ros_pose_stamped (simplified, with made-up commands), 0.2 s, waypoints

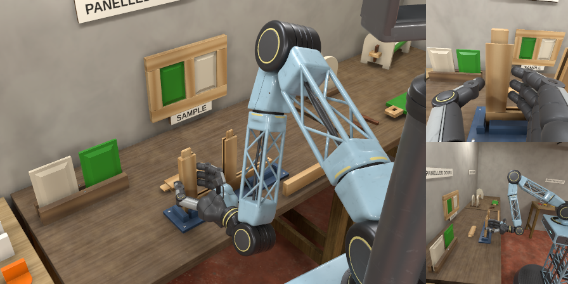R 674 94 991, 99 13 0, 13 -99 0, 53, tips 0 -38 175, 30 38 178, 0 38 178, -30 38 178. Base. Camera -252 526 1814, 73 -40 -56, -49 -87 -1
pose: {position: {x: 0.6740, y: 0.0944, z: 0.9910}, orientation: {x: -0.704, y: -0.047, z: -0.707, w: 0.045}}
gripper: {position: 0.0526}
thumb: {thumb_x: 0.0000, thumb_y: -0.0381, thumb_z: 0.1754}
index: {index_x: 0.0303, index_y: 0.0378, index_z: 0.1779}
middle: {middle_x: 0.0000, middle_y: 0.0378, middle_z: 0.1777}
ring: {ring_x: -0.0303, ring_y: 0.0377, ring_z: 0.1779}
base: {forward: 0.0000, left: 0.0000, turn_left: 0.000}

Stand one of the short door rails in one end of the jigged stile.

pose: {position: {x: 0.6637, y: 0.0938, z: 0.9913}, orientation: {x: -0.705, y: -0.046, z: -0.706, w: 0.042}}
gripper: {position: 0.0615}
thumb: {thumb_x: 0.0000, thumb_y: -0.0439, thumb_z: 0.1753}
index: {index_x: 0.0303, index_y: 0.0421, index_z: 0.1779}
middle: {middle_x: 0.0000, middle_y: 0.0421, middle_z: 0.1777}
ring: {ring_x: -0.0303, ring_y: 0.0419, ring_z: 0.1779}
base: {forward: -0.0001, left: 0.0000, turn_left: 0.000}
